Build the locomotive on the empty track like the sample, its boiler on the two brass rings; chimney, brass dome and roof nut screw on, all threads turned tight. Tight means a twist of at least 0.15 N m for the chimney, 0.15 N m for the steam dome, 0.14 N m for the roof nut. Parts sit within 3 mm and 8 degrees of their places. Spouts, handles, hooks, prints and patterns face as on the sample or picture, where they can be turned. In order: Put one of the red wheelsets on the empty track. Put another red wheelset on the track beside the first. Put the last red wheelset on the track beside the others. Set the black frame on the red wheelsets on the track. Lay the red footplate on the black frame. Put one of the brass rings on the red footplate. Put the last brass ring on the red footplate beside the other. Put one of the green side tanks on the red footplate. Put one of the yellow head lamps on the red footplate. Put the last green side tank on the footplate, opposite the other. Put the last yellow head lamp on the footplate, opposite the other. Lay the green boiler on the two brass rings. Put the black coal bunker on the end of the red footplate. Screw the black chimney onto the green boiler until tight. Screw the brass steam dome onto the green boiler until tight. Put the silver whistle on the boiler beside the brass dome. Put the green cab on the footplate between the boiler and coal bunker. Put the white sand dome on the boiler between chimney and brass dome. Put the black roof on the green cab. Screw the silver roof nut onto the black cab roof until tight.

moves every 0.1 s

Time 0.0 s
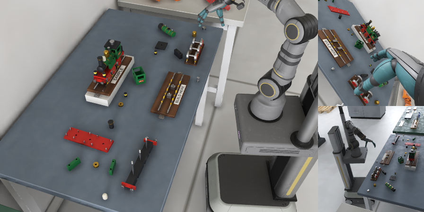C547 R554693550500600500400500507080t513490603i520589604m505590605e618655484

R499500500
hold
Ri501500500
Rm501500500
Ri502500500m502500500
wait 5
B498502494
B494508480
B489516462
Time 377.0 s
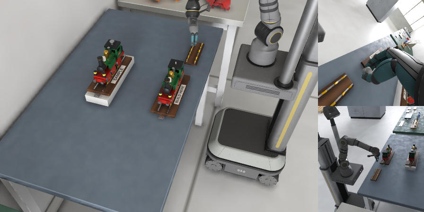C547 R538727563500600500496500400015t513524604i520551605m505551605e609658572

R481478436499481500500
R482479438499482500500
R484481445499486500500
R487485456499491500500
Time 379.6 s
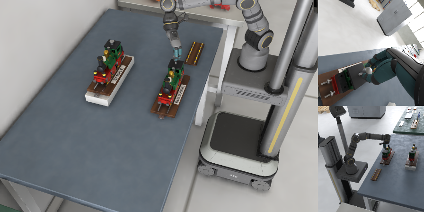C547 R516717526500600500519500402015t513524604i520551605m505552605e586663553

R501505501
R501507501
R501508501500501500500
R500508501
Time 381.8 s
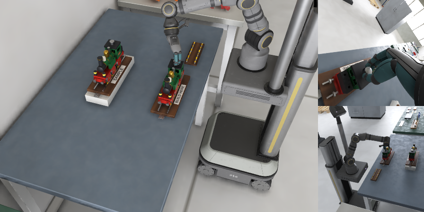C547 R516724526499600500512500401015t513524604i520551605m505551605e586663553

R500499501500548500500
R499499501500560500500
R499500502500566500500
R500500502500567500500
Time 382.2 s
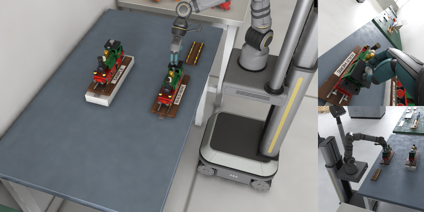C547 R516724526500600501451501413014t512524604i520551605m505552605e599657559

R500500502500563500500
R499499502499558501500
R499499501499554502500
R499499501499553502500
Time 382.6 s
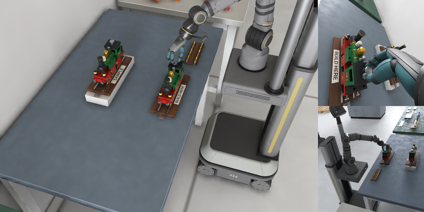C547 R516724526501600501409502459014t512525604i520551605m505552605e609655566

R499499501500554501500t503510497m500492496
R499499502500557501500
R498499503501563501500
R498499503501569501500
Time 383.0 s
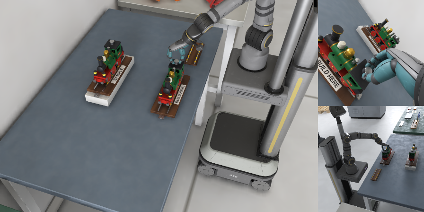C547 R516724526502600499402502520015t514524604i520551605m506552605e608655563

R498499503502573501500
R499499503502575501500e464515454
R500499503502575501500
R501499502502575501500
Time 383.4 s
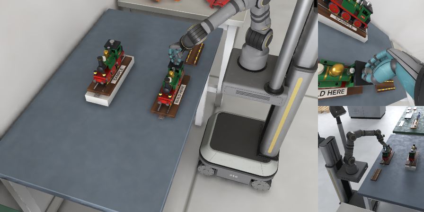C547 R516724527501600499447501585015t514523604i520550605m506551604e598659550

R501499502501575500500t501513497m499494498
R501499502501573500500
R501499501501565500500
R501500501501553500500
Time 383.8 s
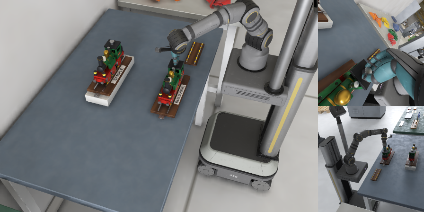C547 R516724527500600500522500598015t513523604i520550605m505551605e584669538

R501500501500534499500
hold
hold
R501499502500502500500
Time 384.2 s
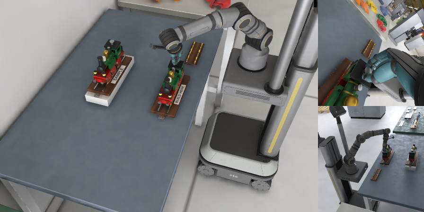C547 R516724527501600500542500591015t513523604i520550605m505551605e578675536

hold
hold
R500499501i499495499
R500500501500498500500t501506499i500498500m500497499
R500500501500495500500t500499500i500500499m500501500
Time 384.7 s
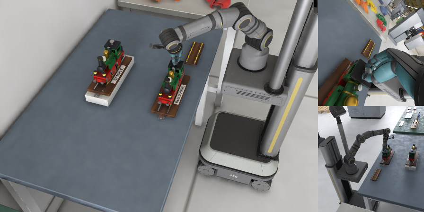C547 R516724527501600500543500590015t513523605i520551605m505551605e578675536

R500499501500484500500i500501500
R500499501500472500500t500499500i500502500m500502500
R500499501500455500500t500498500i500502500m500502500
R500499501500442500500t500497500i500503500m500503500
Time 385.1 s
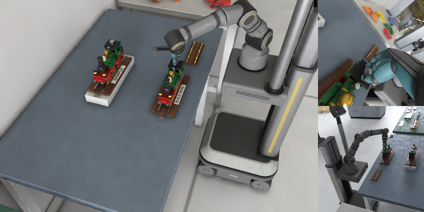C547 R516724527501600500519500598019t513521605i520553605m505553605e583670538

R500499501500434500500t500496500i500503500m500503500
R500499500500430500500t500498500i500503500m500503500
R500499499500429500500t500501500i500503500m500503500
R500499499500429500500i500503500
